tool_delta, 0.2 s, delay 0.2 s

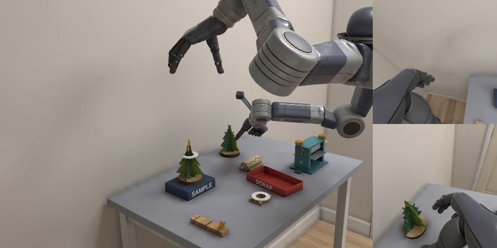R 204 534 1506, -48 77 42, 63 -4 78, 74, tips 15 2 124, 24 91 126, 6 92 125, -10 40 66, -21 39 59. L 20 180 1021, -7 99 15, 99 8 -6, 96, tips 15 12 123, 21 -106 124, 4 -106 125, -13 -107 122, -28 -104 102. Base. Camera 652, -1 31 95, 100 4 0

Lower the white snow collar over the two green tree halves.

R465462483520499472501t500500500i500500500m500500500r500500500l500500500 L500500500500500500500 B500500500
